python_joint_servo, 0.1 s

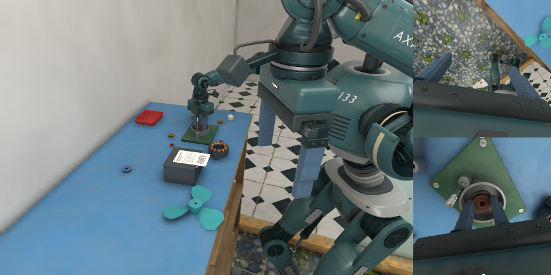R joints 63 80 -71 98 -96 83 -24, 407 -459 39, 0 0 -100, -67 74 0, 32. L joints 146 48 -120 72 119 -114 20, 441 370 415, 1 0 -100, 0 -100 0, 110. Torso joints 380. Base. Camera 605 673 635, -17 -85 -49, -98 19 1
right.servo_j([1.099, 1.391, -1.245, 1.708, -1.672, 1.447, -0.424])
right.gripper.move(0.032)
left.servo_j([2.543, 0.840, -2.092, 1.257, 2.080, -1.990, 0.358])
left.gripper.move(0.110)
torso.move(0.380)
base.move(0.000, 0.000, 0.000)

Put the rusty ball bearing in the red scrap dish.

right.servo_j([1.111, 1.396, -1.235, 1.715, -1.665, 1.469, -0.422])
right.gripper.move(0.029)
